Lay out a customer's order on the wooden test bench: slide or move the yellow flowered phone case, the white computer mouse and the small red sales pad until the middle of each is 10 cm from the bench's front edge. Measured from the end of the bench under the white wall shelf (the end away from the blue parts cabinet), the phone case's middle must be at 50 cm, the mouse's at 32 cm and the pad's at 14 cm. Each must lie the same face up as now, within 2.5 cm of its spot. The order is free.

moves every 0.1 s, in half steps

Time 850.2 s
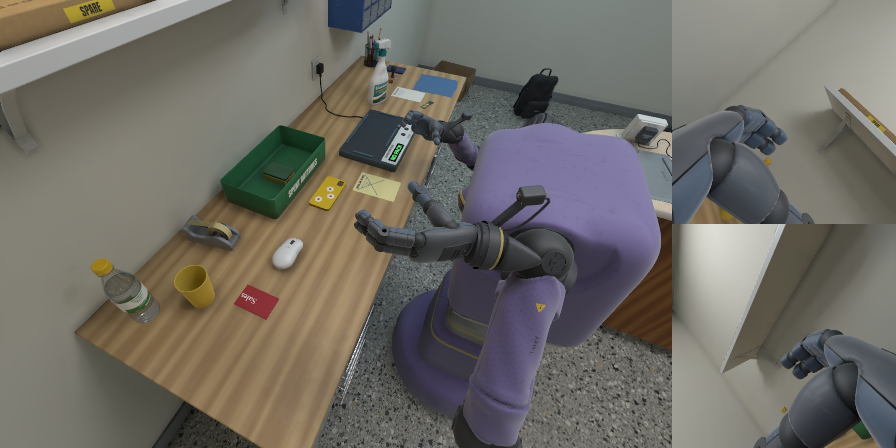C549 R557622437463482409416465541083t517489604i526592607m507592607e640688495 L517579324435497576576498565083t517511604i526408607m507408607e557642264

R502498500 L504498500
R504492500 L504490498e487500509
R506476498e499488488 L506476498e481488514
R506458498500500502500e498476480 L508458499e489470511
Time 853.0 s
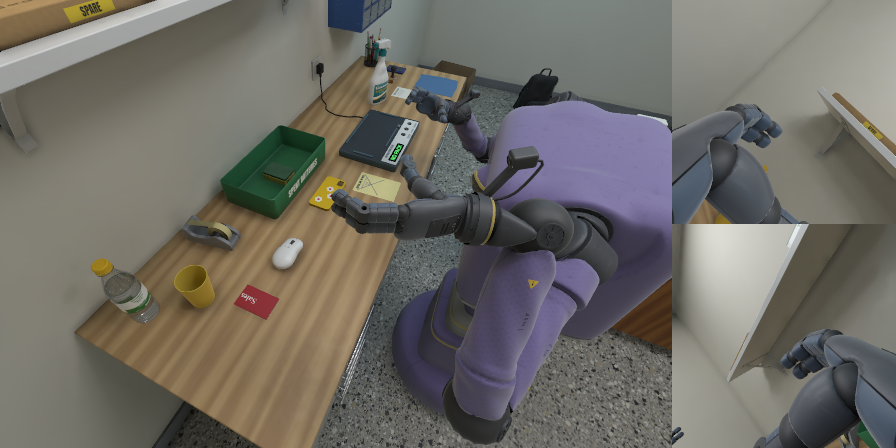C549 R557605437463483409415466541083t517489604i526592607m507592607e641674489 L508570325433502574574498567083t517521598i526401602m507401602e552634272

L429568508489494491500t500496503i500505503m500505503
L429570510489494491500t500496503
L431572512489494491500t500499501i500501500m500501500
L437574515487494491500t500497500i500508502m500505501e514528505
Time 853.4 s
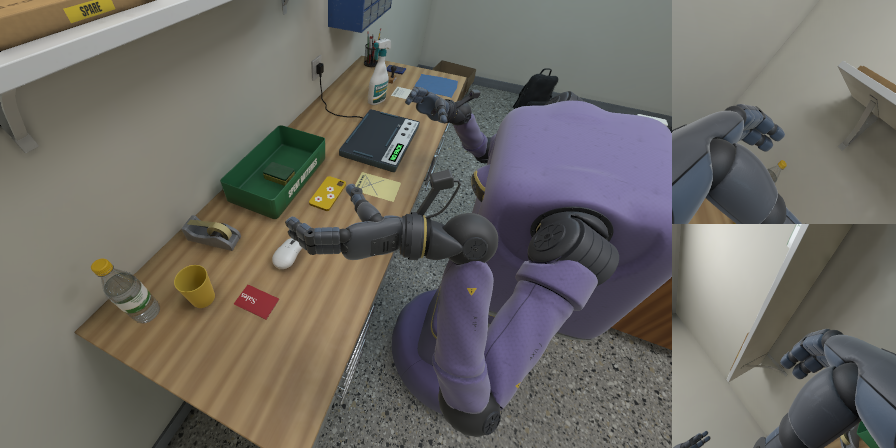C549 R557605437463483409415466541083t517489604i526592607m507592607e641674489 L492586327431513571571499570083t517517601i526404604m507404604e554644275

L439578515487492491500t500503499i500500501m500500501e512522503
L443580515487492491500t500494502i500501500m500499500e507520507
L444582518487494489500t500486504i500505501m500501500e503520510
L447580516487494489500t500498501i500499500m500499500e501518514
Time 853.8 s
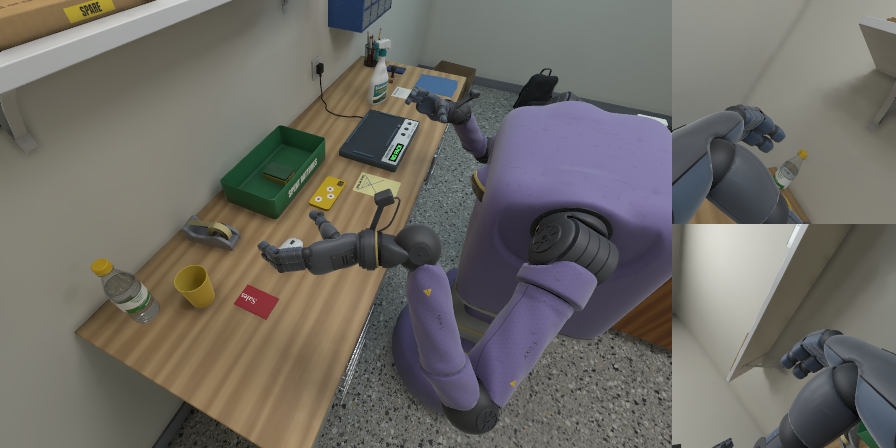C549 R557605437463483409415466541083t517489604i526592607m507592607e641674489 L480602330429524566568501573083t517512603i526405604m507405604e556649276

L449584516487494489500t500503499e499520518
L448586518487492491500e496520520
L450584518487492491500
L455586516487494491500
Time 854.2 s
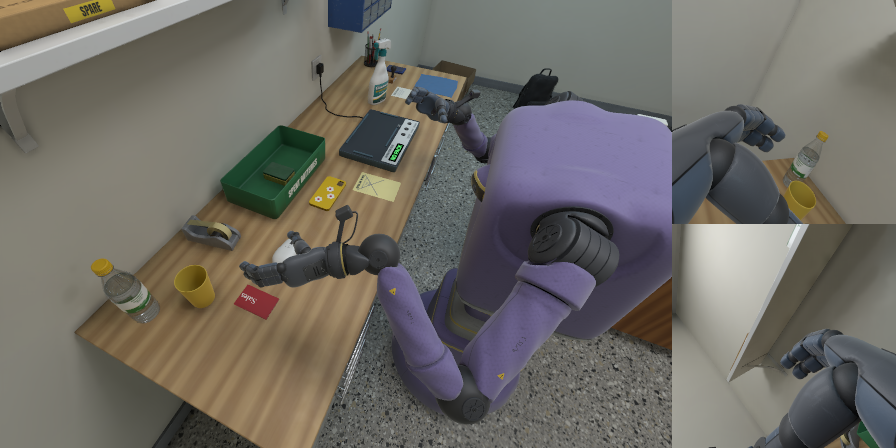C549 R557605437463483409415466541083t517489604i526592607m507592607e641674489 L467624334428537558564504577083t517515602i526404605m507404605e556653280

L457590517487494489500
L459590517487494489500e491524531
L462590517487492491500e491522531
L465592513489492491500e493524534
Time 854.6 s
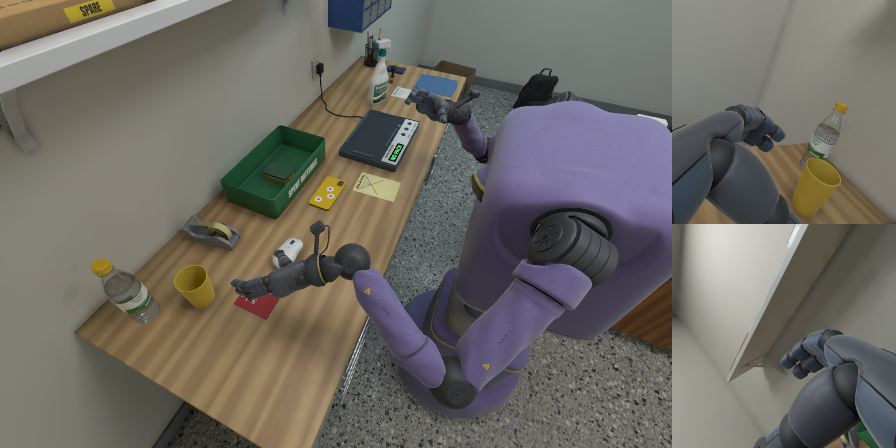C549 R557605437463483409415466541083t517489604i526592607m507592607e641674489 L458645337428548550560507580083t517515602i526404605m507404605e555658287

L469594514489494489500e495524538
L471596514487494489500e495524540
L475596514487494491500e495522542
L479596512487494491500e497522542
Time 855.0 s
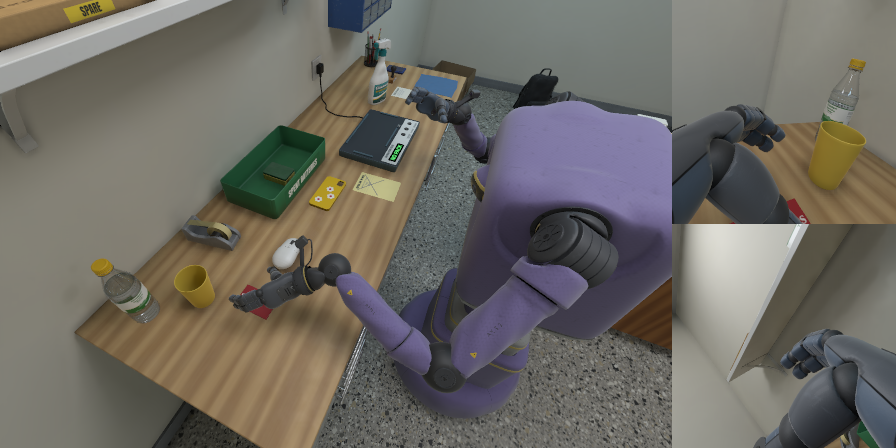C549 R557605437463483409415466541083t517489604i526592607m507592607e641674489 L451667339430558542557510581083t517515602i526404605m507404605e554664295

L485582511489494491500e497518538
L491562507493494493500e496512530
L498536504494496496500e496506520
hold
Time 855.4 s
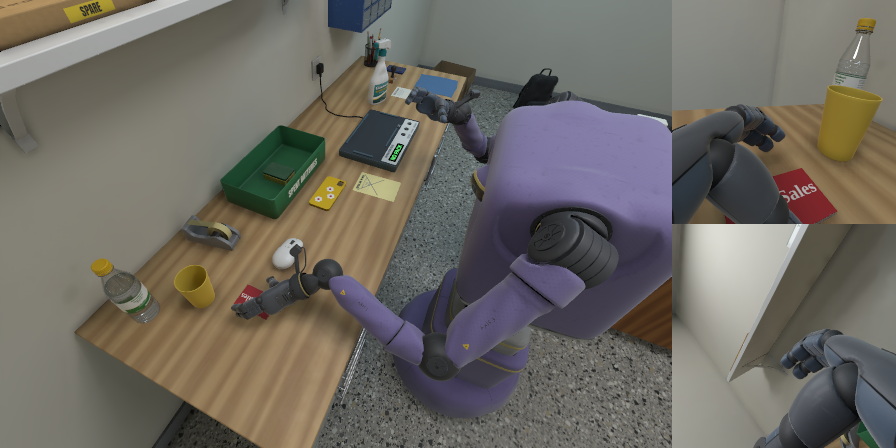C549 R557605437463483409415466541083t517489604i526592607m507592607e641674489 L449679341432563536555512583083t517515602i526404605m507404605e554666300

L502498500500500500500
hold
hold
L500508500
L498522500
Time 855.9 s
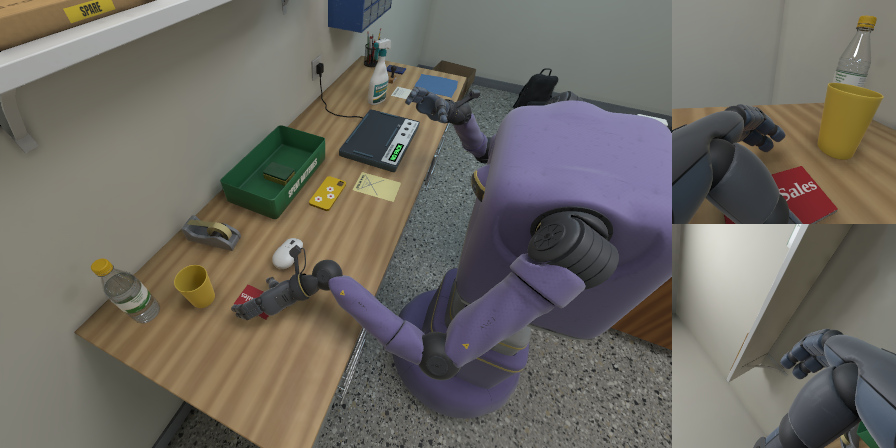C549 R557605437463483409415466541083t517489604i526592607m507592607e641674489 L449679341431563537555512583083t517515602i526404605m507404605e554667301

L500532500
L500532500
L502524502
L502526502
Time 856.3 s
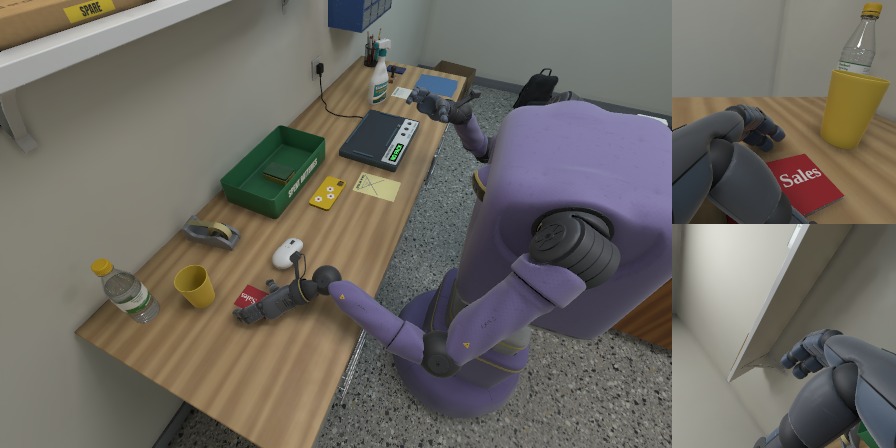C549 R557605437463482409415466541083t517489604i526592607m507592607e641674489 L449685341431562538555511583083t523516602i526404605m507404605e555668302

L502524502t493499500
Lt491498500
Lt489498500
R500498498 Lt488498500
Lt488496501i500504502m500505502
L502512500t491488504i500513502m500513502
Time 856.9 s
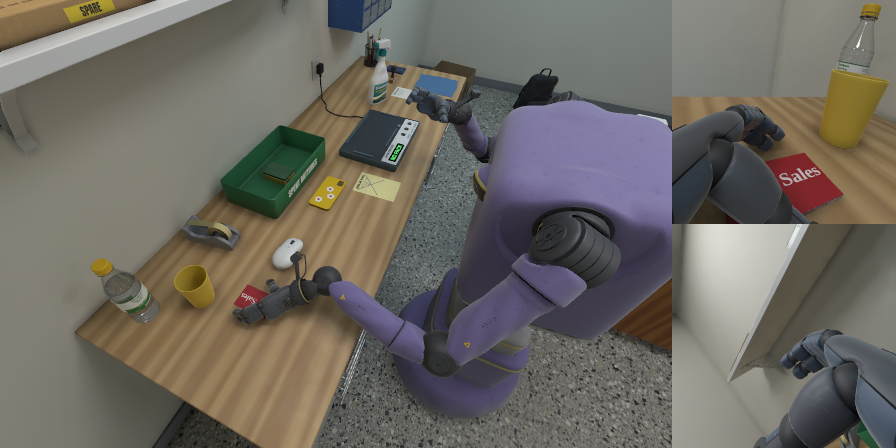C549 R557605437463482409415466541083t517489604i526592607m507592607e641674489 L449685341431562538555511583083t524516602i526404605m507404605e555668302

L504502498t492488504
L504500498t493488504i500512502m500512502
Li500513501m500512501
L504504498t494493502i500513501m500513501
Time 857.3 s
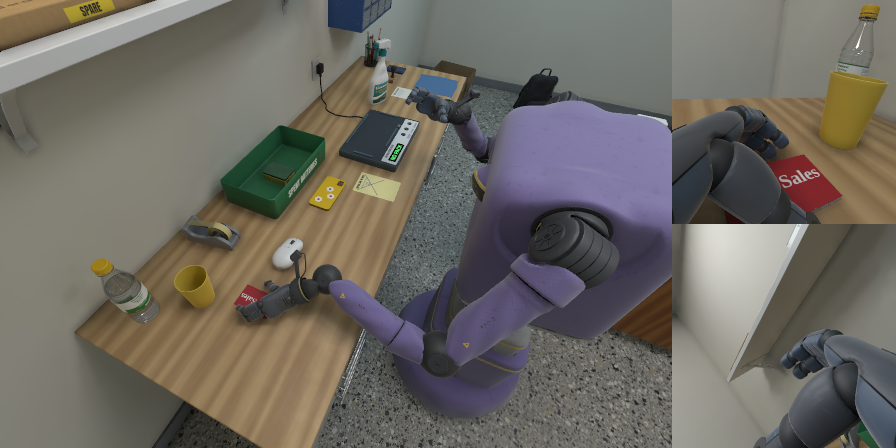C549 R557605437463482409415466541083t517489604i526592607m507592607e641674489 L449684341431562537555512583076t522508605i526417606m507417606e555668302

Lt495493501i500512500m500512500
Li500512500m500512500
Lt496487500i500505500m500505500
Lt496487500i500505500m500505500
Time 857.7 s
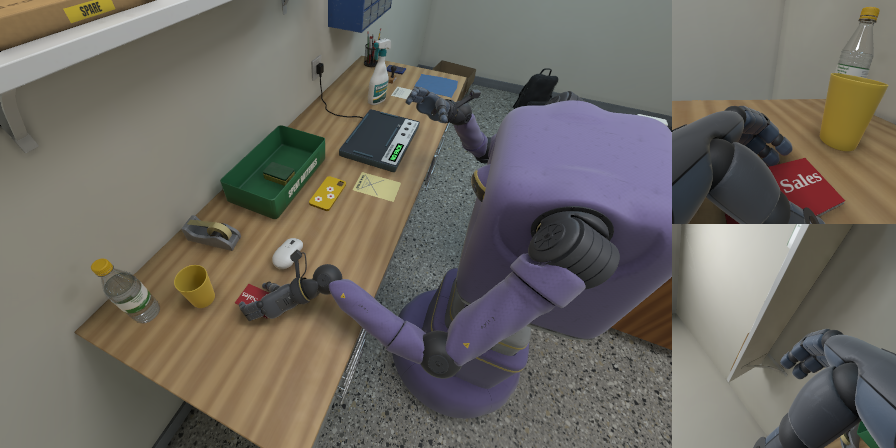C549 R557605437463482409415466541083t517489604i526592607m507592607e641674489 L449684341431562537555512583059t521500606i526425607m507425607e555668302

L504508498t496487500i500505500m500505500
L509508489t496495500
L518508473t497501500m500500499
L530508452t497497500i500501500m500500499e522494452
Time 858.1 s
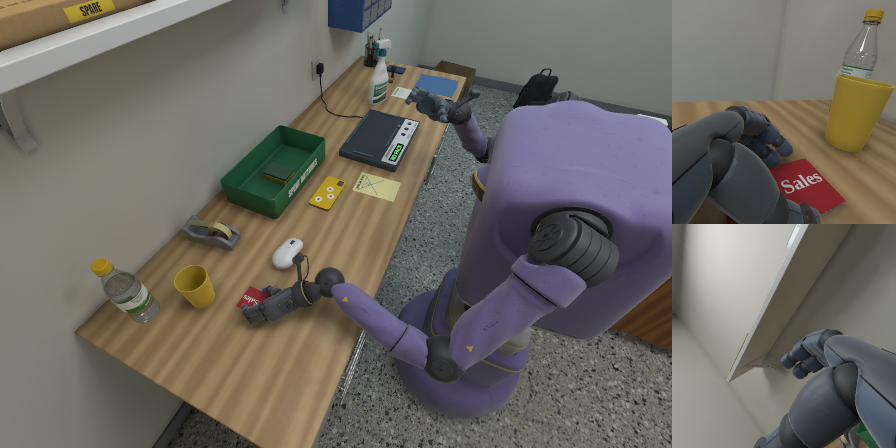C549 R557605437463482409415466541083t517489604i526592607m507592607e641674489 L451684338431562537555512582053t520496606i526428607m507428607e556668300

L541508435498500496500t497492500i500503500m500501500
L546508423i500503500
L549508420i500504500m500502500
L549508418498498496500t496493500i500505500m500503500
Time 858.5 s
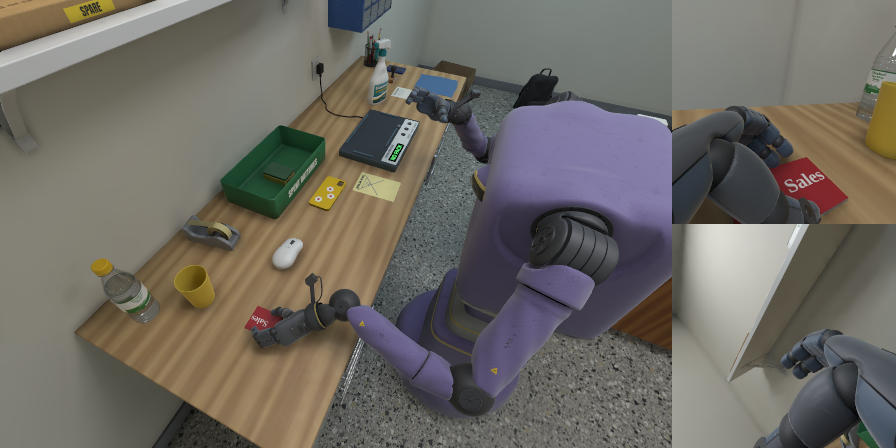C549 R557605437463482409415466541083t517489604i526592607m507592607e641674489 L460684323431563537556512582047t521491606i526429607m507429607e565665285

L551508418t496492499i500506499e546466427
L551508418e548458428
L550508422500500496500t496490499i500508499m500504500
L546508427t496488499i500509499m500505500
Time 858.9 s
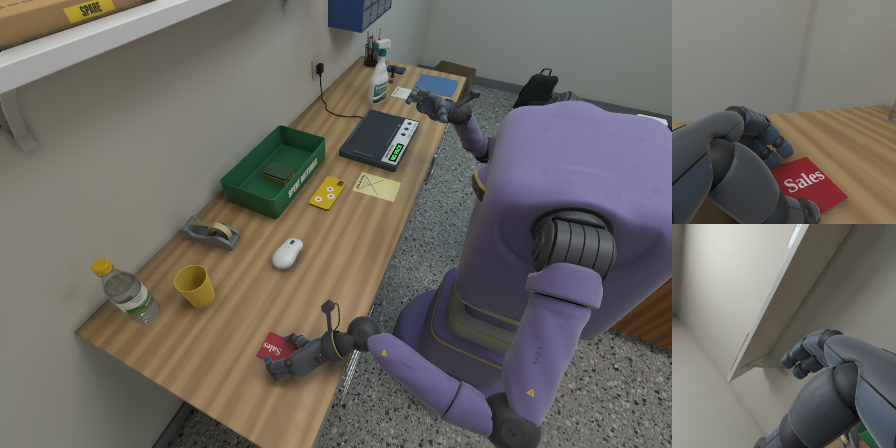C549 R557605437463482409415466541083t517489604i526592607m507592607e641674489 L470684306432564537556512582046t521491606i526430607m507430607e575657270

L541508435498498496500t497487499
L532508450498498496500t497485498i500510498m500505499
L523508466
L514508481t497487499i500508499
